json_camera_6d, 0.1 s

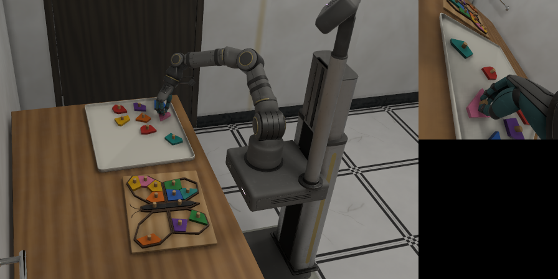R -187 -115 2225, -7 81 59, -62 43 -66, 5, tips 13 30 104, 20 48 106, 5 47 105. Base. Camera 2053, 6 -81 -59
{"arm": {"position": [-0.187, -0.115, 2.225], "rotation": [0.780, 0.409, -0.474, -0.623, 0.426, -0.657], "gripper": 0.005, "thumb": [0.013, 0.030, 0.104], "index": [0.020, 0.048, 0.106], "middle": [0.005, 0.047, 0.105]}, "base": [0.000, 0.000, 0.000]}

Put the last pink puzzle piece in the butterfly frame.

{"arm": {"position": [-0.185, -0.133, 2.209], "rotation": [0.780, 0.409, -0.474, -0.622, 0.426, -0.657], "gripper": 0.000, "thumb": [0.014, 0.034, 0.103], "index": [0.020, 0.045, 0.105], "middle": [0.005, 0.046, 0.104]}, "base": [0.000, 0.000, 0.000]}
